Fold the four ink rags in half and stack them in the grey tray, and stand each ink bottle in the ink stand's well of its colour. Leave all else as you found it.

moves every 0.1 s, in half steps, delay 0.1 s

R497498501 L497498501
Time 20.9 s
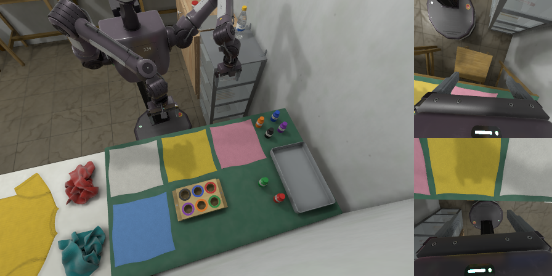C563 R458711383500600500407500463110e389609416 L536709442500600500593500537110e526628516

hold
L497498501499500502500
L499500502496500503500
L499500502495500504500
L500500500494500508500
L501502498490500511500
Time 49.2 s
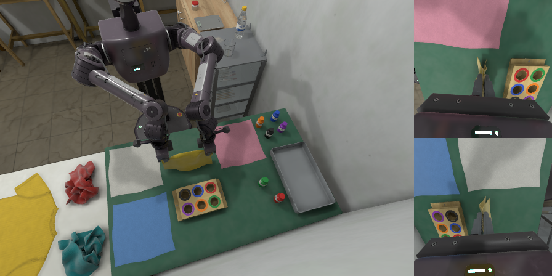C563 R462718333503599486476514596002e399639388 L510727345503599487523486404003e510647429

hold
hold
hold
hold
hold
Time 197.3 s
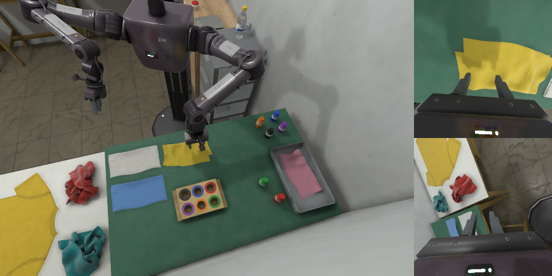C563 R374712392482587453505548587028e329630464 L496741361500600500403500476056e550641402

L505524494e497524492
L505522496e499526493
L504518502e497516494
L501512503e494506495
L499510502e494506495
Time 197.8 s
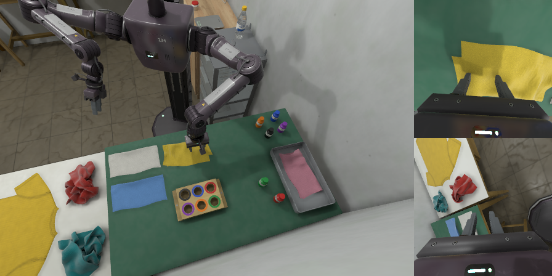C563 R374712392482587453505548587028e329630464 L497747359500600500403500477056e550645401

L500506500
L500504500
L501504503
L500500504500500500497
L499500506500498500500
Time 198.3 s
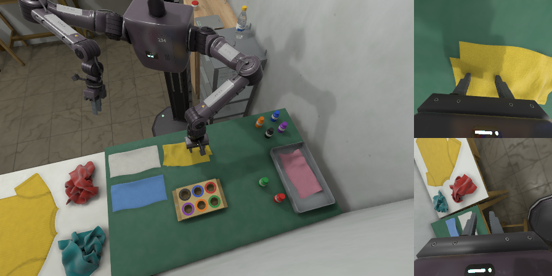C563 R374712392482587453505548587028e329630465 L497749359500600500403500477056e549646400

L498500508500496500500
L498500512500496500500
L497500514500496500500
L496500516500494500500
L494500515500494500500
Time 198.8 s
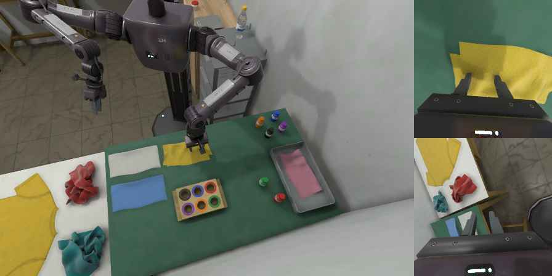C563 R374712392482587453505548587028e329630465 L496749361500600500404500473053e550646401

L494500515500494500503
L494500515
L496500516500496500500
L497500514500494500500
L496500512500496500497
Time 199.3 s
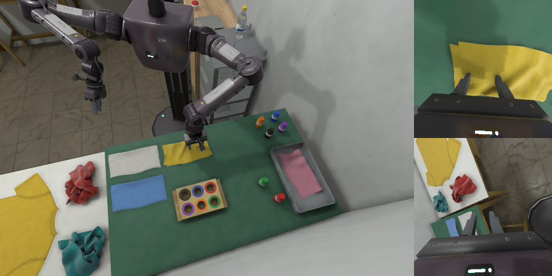C563 R374712392482587453505548587028e329630465 L495749365500600500405500468056e551646401

L497500510500496500500
hold
L498498504500500500496
L499494502
L499486502500500500503
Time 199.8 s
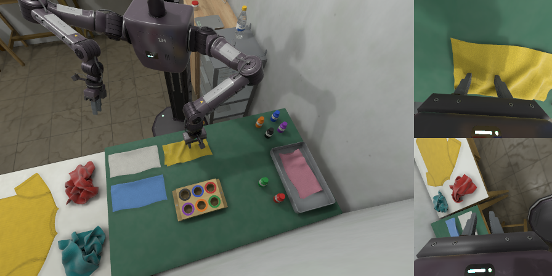C563 R374712392482587453505548587028e329630465 L494749366501600500406500466052e551646401

L502480501
L502480501
L501488503
hold
hold
